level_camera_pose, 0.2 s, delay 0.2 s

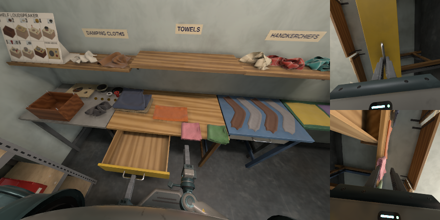R 130 667 279, 10 11 99, 1 -99 10, 40. L -197 793 151, 10 9 99, -1 100 -9, 10. Base. Camera 1488, 0 74 67, 100 0 0
R533667320510511599501401510040 L451698288510509599499600491010 B500500500

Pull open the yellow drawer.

L451698287510509599499600491034
